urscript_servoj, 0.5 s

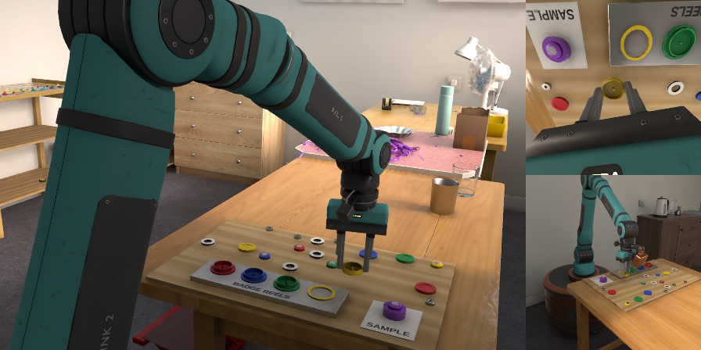R joints 24 12 106 0 61 -23, 684 -271 64, 0 0 -100, 0 100 0, 39. Camera -244 -292 508, 94 21 -29, 22 -97 3
servoj([0.4103, 0.2159, 1.8492, 0.0011, 1.0727, -0.4101])
rq_move(165)

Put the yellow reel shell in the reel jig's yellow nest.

servoj([0.3686, 0.1033, 1.9951, 0.0014, 1.0405, -0.3683])
rq_move(177)
